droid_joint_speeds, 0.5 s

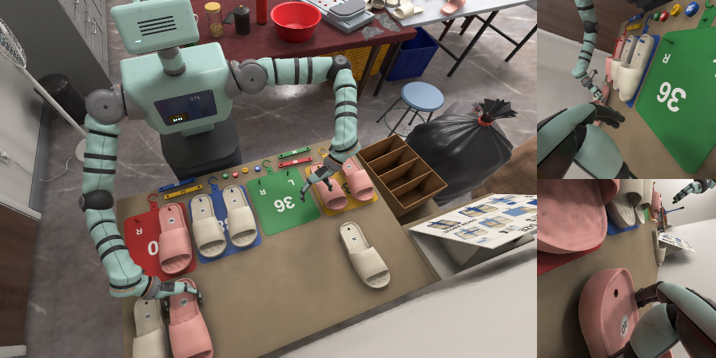R joints 53 35 -27 64 97 -66 -71, 660 -177 828, 53 3 -85, 0 100 3, 81, tips 13 -10 103, 18 90 104, 4 88 105. L joints 37 92 -38 105 140 -53 -77, 479 344 926, 42 -1 -91, -1 100 -1, 81, tips 13 15 101, 18 -93 102, 4 -94 103. Torso joints 222. Base. Camera 802 56 1715, -48 16 -86, 32 95 0

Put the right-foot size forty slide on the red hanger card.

[0.00, 0.01, 0.00, 0.01, 0.00, 0.00, 0.01, 0.12, 0.000, 0.000, 0.000, 0.000, 0.000, 0.000, 0.001, -0.003, -0.001, 0.00, 0.00, 0.00, 0.00, 0.00, 0.00, 0.00, 0.00, 0.000, 0.000, 0.000, 0.000, 0.000, 0.000, 0.000, 0.000, 0.000, 0.000, 0.000, 0.000, 0.000]
